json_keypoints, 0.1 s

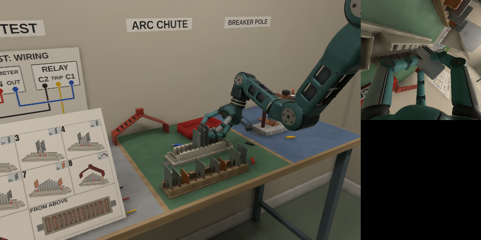R 512 -33 936, 33 78 -53, 21 49 85, 38, tips 0 -17 149, 28 16 153, -28 16 153. Base. Camera 41 744 1361, 57 -73 -38, -79 -62 -1
{"arm": {"points": [472.3, -126.7, 999.9, 506.0, -47.7, 911.2, 518.1, -19.1, 960.2], "thumb": [0.0, -17.1, 148.8], "index": [28.0, 16.2, 152.9], "middle": [-28.1, 16.2, 152.8]}, "base": [0.0, 0.0, 0.000]}

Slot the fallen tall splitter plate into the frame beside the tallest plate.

{"arm": {"points": [474.5, -122.0, 1003.4, 506.7, -46.0, 913.6, 516.9, -22.0, 947.9], "thumb": [0.0, -17.7, 148.7], "index": [12.2, 7.3, 146.9], "middle": [-13.9, 7.6, 147.1]}}
